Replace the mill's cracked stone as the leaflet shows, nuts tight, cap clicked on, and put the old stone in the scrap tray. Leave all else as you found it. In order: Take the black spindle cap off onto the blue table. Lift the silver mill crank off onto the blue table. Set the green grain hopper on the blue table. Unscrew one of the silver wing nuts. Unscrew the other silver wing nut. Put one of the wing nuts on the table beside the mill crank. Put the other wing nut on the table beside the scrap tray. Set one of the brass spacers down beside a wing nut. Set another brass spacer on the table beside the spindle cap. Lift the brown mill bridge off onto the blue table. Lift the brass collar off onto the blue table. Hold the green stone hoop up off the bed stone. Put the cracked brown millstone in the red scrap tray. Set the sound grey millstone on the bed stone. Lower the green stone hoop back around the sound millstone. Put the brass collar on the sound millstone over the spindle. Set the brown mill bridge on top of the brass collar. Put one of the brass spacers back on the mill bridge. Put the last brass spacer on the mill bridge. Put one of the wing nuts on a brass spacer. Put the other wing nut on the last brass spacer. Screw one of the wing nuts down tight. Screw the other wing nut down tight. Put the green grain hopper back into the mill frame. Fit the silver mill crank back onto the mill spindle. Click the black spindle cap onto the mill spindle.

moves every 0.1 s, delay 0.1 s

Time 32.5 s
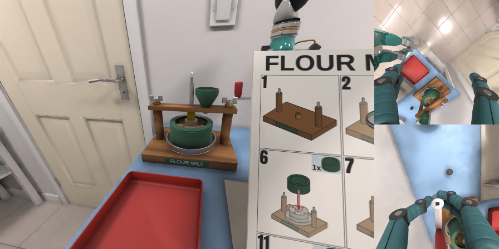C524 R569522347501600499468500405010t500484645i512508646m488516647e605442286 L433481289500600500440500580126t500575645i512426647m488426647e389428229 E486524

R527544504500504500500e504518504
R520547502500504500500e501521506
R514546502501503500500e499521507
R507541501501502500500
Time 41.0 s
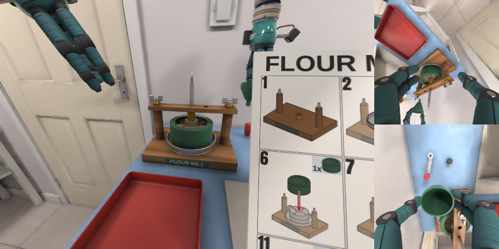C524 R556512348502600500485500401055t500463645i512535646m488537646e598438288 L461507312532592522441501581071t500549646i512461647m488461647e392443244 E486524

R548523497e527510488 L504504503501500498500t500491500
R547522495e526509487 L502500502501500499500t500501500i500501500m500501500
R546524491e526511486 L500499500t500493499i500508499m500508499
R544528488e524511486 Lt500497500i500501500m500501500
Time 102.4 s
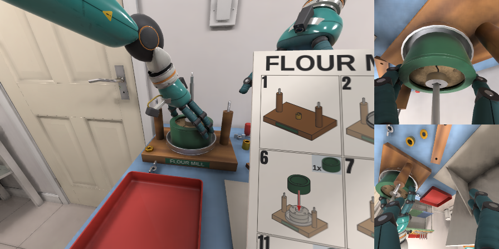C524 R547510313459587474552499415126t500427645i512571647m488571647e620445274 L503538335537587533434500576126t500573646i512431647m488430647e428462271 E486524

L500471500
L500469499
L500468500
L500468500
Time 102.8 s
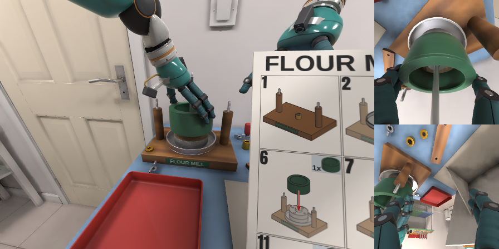C524 R547510313459587474552499415126t500427645i512571647m488571647e620445274 L504525336538587533435500576126t500573646i512431647m488430647e426455269 E486524

L499468500
L500467500
L501468500
L500468500
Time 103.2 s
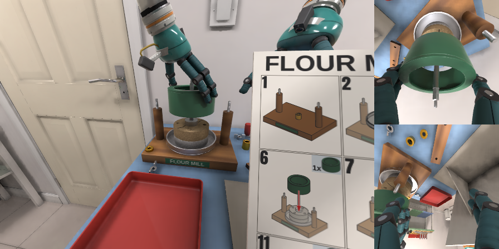C524 R547510313459587474552499415126t500427645i512571647m488571647e620445274 L504512336538587533435500576126t500573646i512431647m488430647e426449268 E486524

L500468500
L500468500
L500468500
L500469499
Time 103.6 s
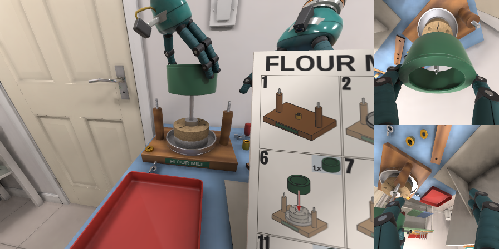C524 R547510313459587474552499415126t500427645i512571647m488571647e620445274 L504498336538587533435500576126t500573646i512431647m488430647e426443266 E486524

L500473500
L500478500m500536504
L500484500
L500490500
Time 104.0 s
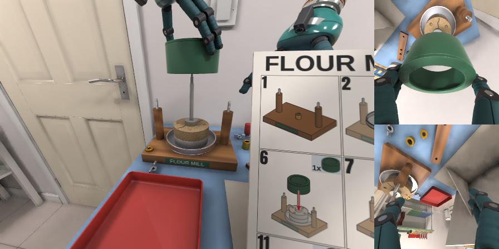C524 R547510313459587474552499415126t500427645i512571647m488571647e620445274 L504488336538587533435500576126t500573646i512431647m488430647e427439265 E486524

hold
hold
hold
R495501503 L497493500
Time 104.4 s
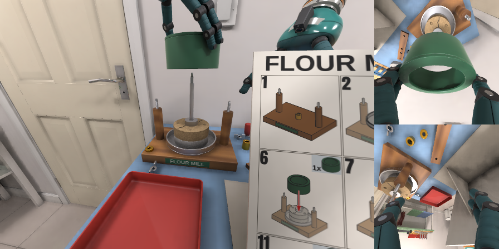C524 R547510313459587474552499415126t500427645i512571647m488571647e620445274 L504487336538587533435500576126t500573646i512431647m488430647e427438265 E486524

R488503507 L492487500
R479506513 L479486500
R471508518 L465491501
R463510521 L453498501
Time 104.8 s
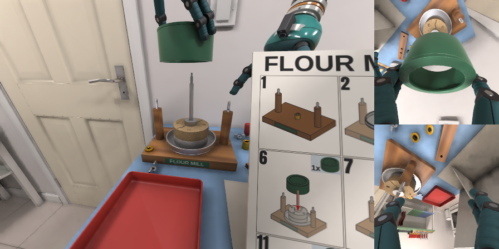C524 R538512318459587474552499415126t500427645i512571647m488571647e613446282 L495483336537587533434500575126t500573646i512431647m488430647e421437262 E486524

R459512524e463505529 L447505501e466504486
R459514524 L445510501
R459515524 L445511501
R460518524 L446513501499500500500
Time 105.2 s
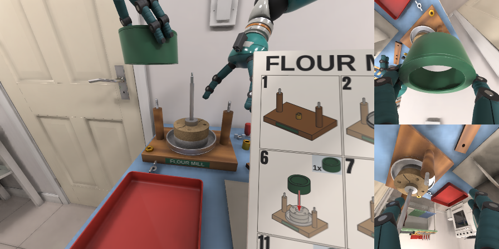C524 R521518328459587473552498415126t500427645i512571647m488571647e597450293 L472486336538587533435500576125t500573646i512431647m488430647e407440256 E486524

R462520523 L448514501
R470522518501500500500 L457512501
R478522513 L467509500
R487518508 L479505500
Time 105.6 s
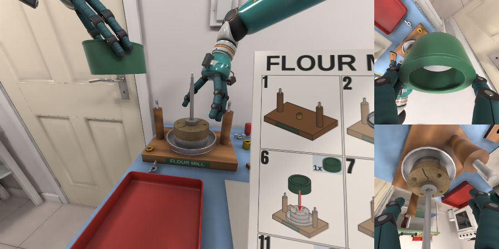C524 R507527336459587473553498415126t500427645i512571647m488571647e582457300 L454491336538587532435501576126t500573646i512431647m488430647e398445251 E486524

R494514504 L488503500
R498509502 L495501500
R500506500
R500503500
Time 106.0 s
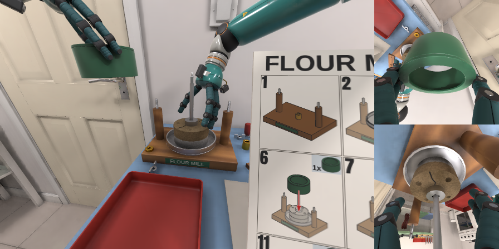C524 R505532338459587474552499415126t500427645i512571647m488571647e579460301 L450492336538587532435501576126t500573646i512431647m488430647e396446250 E486524

hold
Lt500461506i500532504m500537504
hold
R500501500 L500499500
R500505501
R501511501501500500500
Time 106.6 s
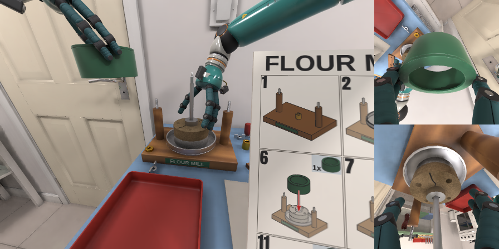C524 R505532338459587474552499415126t500427645i512571647m488571647e579461301 L450492337538587532435501576126t500573645i512431647m488430647e396446250 E486524

R501515501
R501516500t500505500i500496500m500496500
R500512500t500506500i500495500m500495500
R500507500t500506500i500495500m500495500
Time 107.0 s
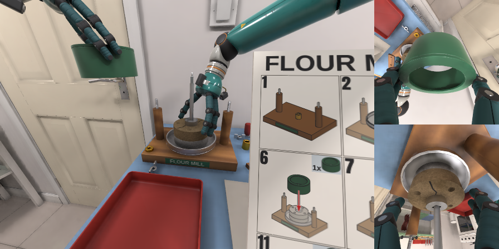C524 R506538338459588474552499415122t500430645i512569647m488569647e579464302 L450492337538587532435501576126t500573645i512431647m488430647e396446250 E486524

R500504500t500504500i500495500m500496500
Rt500503500i500495500m500496500
Ri500495500m500496500
Rt500503500i500496500m500496500
